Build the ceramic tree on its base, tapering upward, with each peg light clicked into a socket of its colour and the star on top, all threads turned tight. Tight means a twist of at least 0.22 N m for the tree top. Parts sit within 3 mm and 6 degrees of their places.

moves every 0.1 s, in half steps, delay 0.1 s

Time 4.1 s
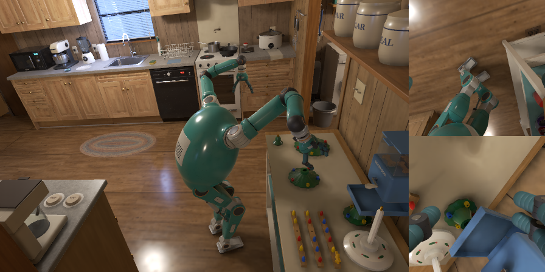C531 R608693484550586504576454545072t500455645i512544647m488544647e593643555 L548697721501600500590499457126t500575645i512426647m488426647e479668735

R500520477519530488500 L399500543499482502500
R502522477519530488500 L399500543501480503500
R501522479520530486500 L399498543502480501500e404514466
R503520480522528487500 L399498543500482500500e402498453
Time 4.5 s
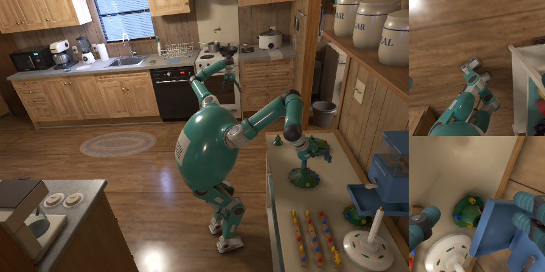C531 R609697479559581504579442519072t500455645i512544647m488544647e593643548 L525697730501600500596499471126t500575645i512426647m488426647e459674730

R501520479524528488500 L404498541499482502500e412496450
R502520477523528489500 L417500535501484503500e430496453
R502520477523526489500 L439500526502488501500e449490460
R502520477524526488500 L461500518500492500500e467486468
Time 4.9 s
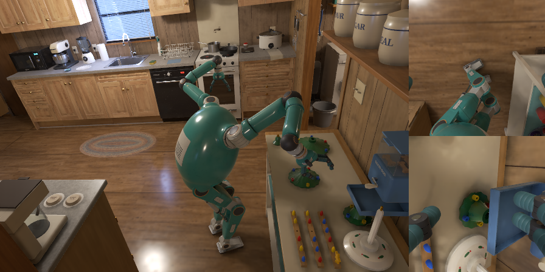C531 R609702474567574505574433489072t500455645i512544647m488544647e593643541 L507697738501600500599499483126t500575645i512426647m488426647e443672719

R501522479524526488500 L482500508e485490484
R503522480526526488500 L495500502
R503520480526524488500
R502520477526524488500
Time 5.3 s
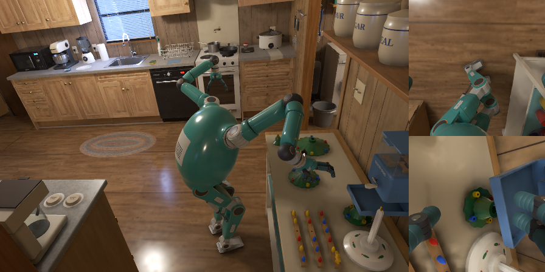C531 R610706470574567505565432466072t500455645i512544647m488544647e591642533 L505697739500600500599500484126t500575645i512426647m488426647e441671717

R502520477528524489500
R501522479530522488500
R501522479528522487500
R502520477528522487500e501522462
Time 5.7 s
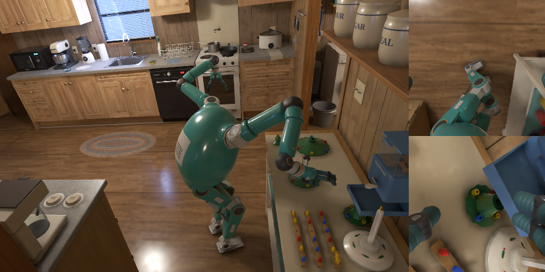C531 R611710465581558505548438439072t500455645i512544647m488544647e588642524 L505697739500600500599500484126t500575645i512426647m488426647e441671717

R502520477530520488500e503524463
R501522479529518490500
R501520479530518488500
R501520479532518488500
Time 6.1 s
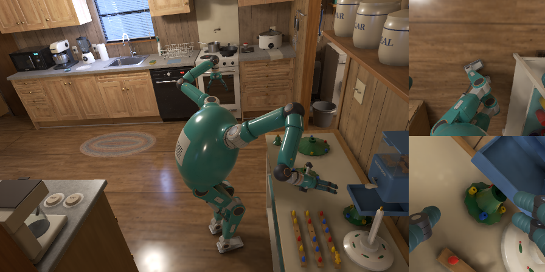C531 R611714461586551506535449422072t500455645i512544647m488544647e586645515 L505697739500600500599500484126t500575645i512426647m488426647e441671717

R502522477532518488500e486514458
R504522478532518488500e496526464
R504520478532516488500e494526464
R504520478534514489500
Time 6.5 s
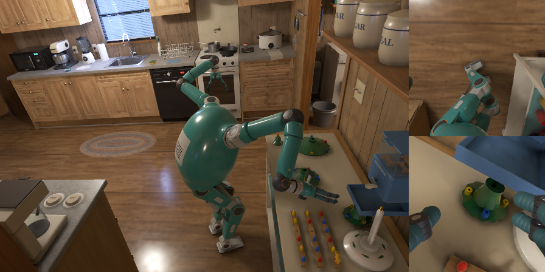C531 R612718456591542506521468408072t500455645i512544647m488544647e584650506 L505697739500600500599500484126t500575645i512426647m488426647e441671717

R504522478534514489500
R506524479532514488500
R510524480532512488500e489530466
R516524480534512489500e492532469
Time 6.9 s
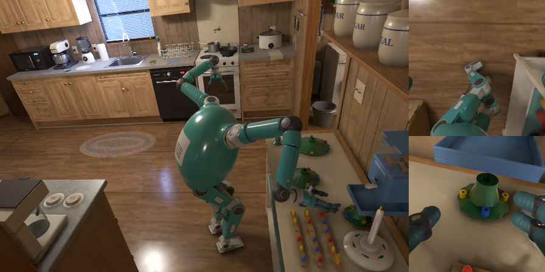C531 R614724451595531507509494401072t500455645i512544647m488544647e580654498 L505697739500600500599500484126t500575645i512426647m488426647e441671717

R525526479534512489500e484524468
R536526484529508490500e480520469
R552524492517506494500e502520490
R562520500e516518504
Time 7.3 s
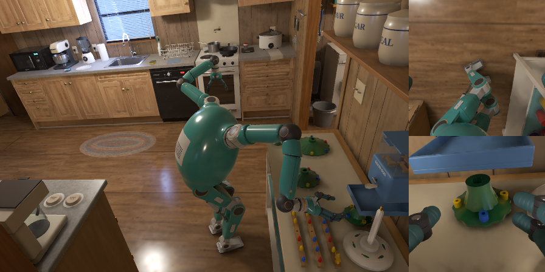C531 R621728448597524506504511401072t500455645i512544647m488544647e578659492 L505697739500600500599500484126t500575645i512426647m488426647e441671717

R554516503e512510507
R535512502500500500500
R518504503
R504500500
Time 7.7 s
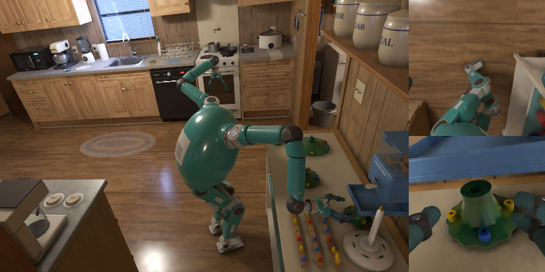C531 R630731448597524506503512401072t500455645i512544647m488544647e579661493 L505697739500600500599500484126t500575645i512426647m488426647e441671717

hold
hold
R508504501
R516506502
R532510501
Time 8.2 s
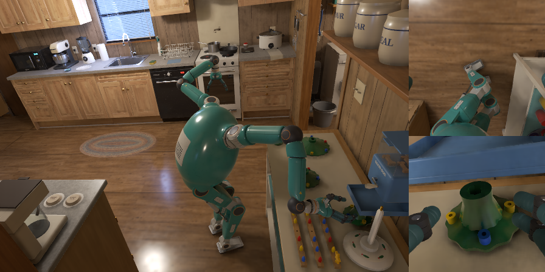C531 R632732448597524506504512401072t500455645i512544647m488544647e579661493 L505697739500600500599500484126t500575645i512426647m488426647e441671717

R540512500
R542514501
R537512503
R529510502
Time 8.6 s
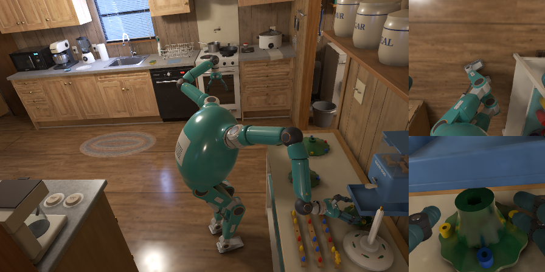C531 R641734449597524506504512401072t500455645i512544647m488544647e579663492 L505697739500600500599500484126t500575645i512426647m488426647e441671717

R519506501
R509504499
hold
hold
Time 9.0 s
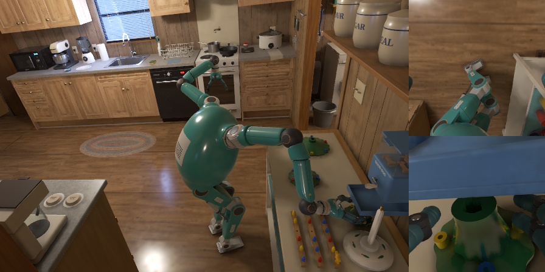C531 R643735449597524506504511401072t500455645i512544647m488543647e579663491 L505697739500600500599500484126t500575645i512426647m488426647e441671717

Rt500505500i500496500m500496500
Ri500495500m500495500
Rt500505500i500495500m500495500
Rt500505500i500495500m500495500
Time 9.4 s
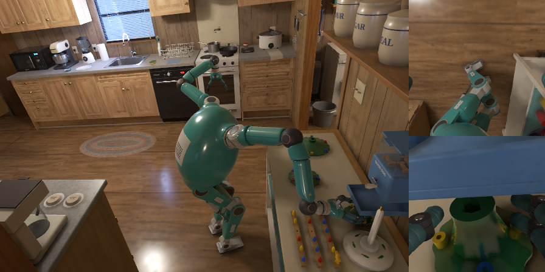C531 R643735449597524506503511401063t500460645i512539647m488539647e579663491 L505697739500600500599500484126t500575645i512426647m488426647e441671717

Rt500505500i500495500m500495500
Rt500505500i500495500m500495500
Rt500505500i500495500m500495500
Rt500505500i500495500m500495500
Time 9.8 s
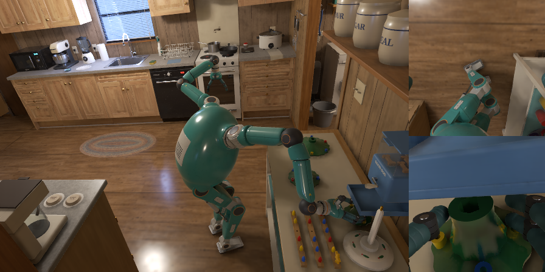C531 R643735449597524506503511401051t500466645i512533647m488534647e579663491 L505697739500600500599500484126t500575645i512426647m488426647e441671717

Rt500505500i500495500m500495500
Rt500505500i500495500m500495500
Rt500499500i500495500m500495500
Ri500495500m500500499
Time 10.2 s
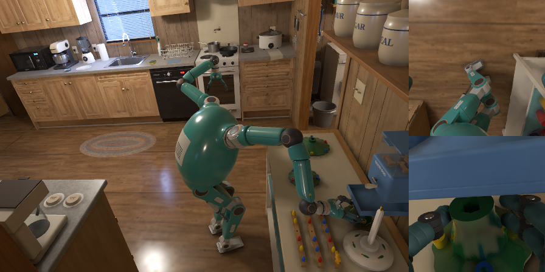C531 R643735449597524506504512401045t500468645i512528647m488532647e579663491 L505697739500600500599500484126t500575645i512426647m488426647e441671717

Ri500495500
Ri500495500m500501500
Ri500495500
Ri500495500
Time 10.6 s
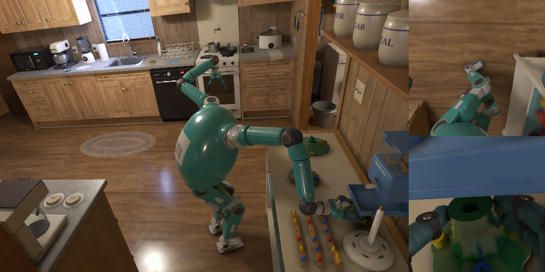C531 R643735449597524506504512401044t500466645i512523647m488532647e579663491 L505697739500600500599500484126t500575645i512426647m488426647e441671717

Ri500495500
Rt500503499i500498499m500497499
Rt500512497i500493497m500492498
Rt500519495i500488495m500486497
R499500502t500520495i500486495m500486497
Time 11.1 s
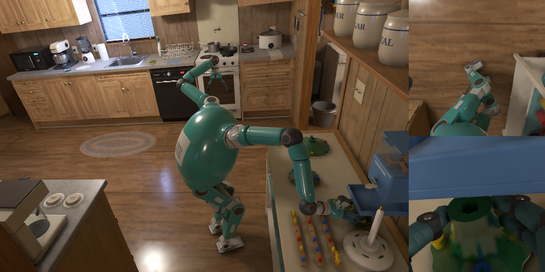C531 R643735449597524506504512401039t500469645i512520646m488530646e579663491 L505697739500600500599500484126t500575645i512426647m488426647e441671717

R498496510i500485495m500486497
R498494523t500519495
R495494543i500484495
R492496557
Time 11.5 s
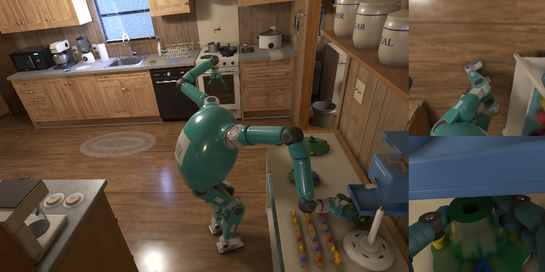C531 R642735454597524506503512401038t500469645i512520646m488529646e581661494 L505697739500600500599500484126t500575645i512426647m488426647e441671717

R491496563
R491498563
R491500563
R491500565
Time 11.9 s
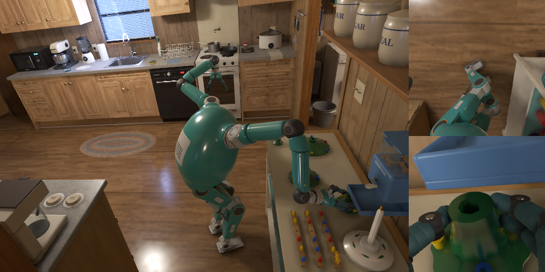C531 R640735469597524506503511401038t500469645i512520646m488529646e583655500 L505697739500600500599500484126t500575645i512426647m488426647e441671717

R493498566e514482531
R491498563
R491500563
R492500561
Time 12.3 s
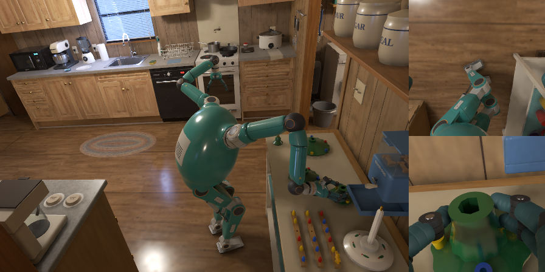C531 R638734483597524506503511401038t500469645i512520646m488529646e586652506 L505697739500600500599500484126t500575645i512426647m488426647e441671717

R493502547
R495504530
R497504514
hold
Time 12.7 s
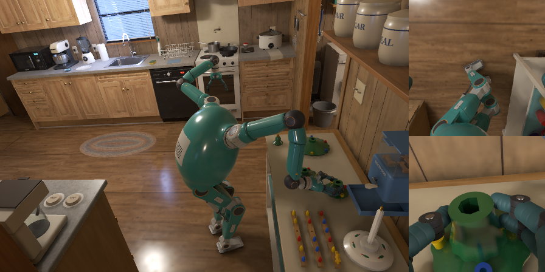C531 R637735489597524506503511401038t500469645i512520646m488529646e586650508 L505697739500600500599500484126t500575645i512426647m488426647e441671717

hold
R500500500t500514497i500488496m500489498
Rt500505499i500496499m500496499
Rt500499500i500501500m500501500
Rt500498500i500502500m500502500
Rt500497500i500503500m500503500
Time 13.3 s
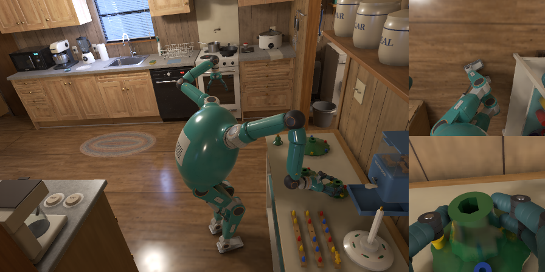C531 R637735489597524506503511401043t500467645i512522647m488531646e586651508 L505697739500600500599500484126t500575645i512426647m488426647e441671717

Rt500497500i500504500m500504500
Rt500494500i500513500m500506500
Rt500497500m500503500
Rt500499501
